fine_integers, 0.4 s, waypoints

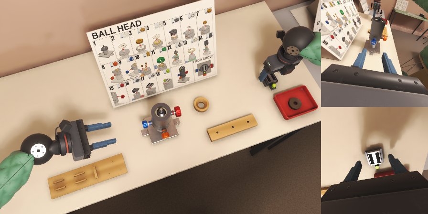R 667 -433 44, 0 0 -100, 8 -100 0, 78. L 573 189 123, 8 -94 -34, -100 -9 0, 45. Camera 295 99 950, 36 -10 -93, -26 -97 0
66710,-43331,4426,-31349,-1265,33,7786,57300,18882,12261,15396,-14051,10752,4458

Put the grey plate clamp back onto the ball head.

66709,-43360,1621,-31355,-1262,25,7786,57316,18869,12256,15387,-14038,10755,4458
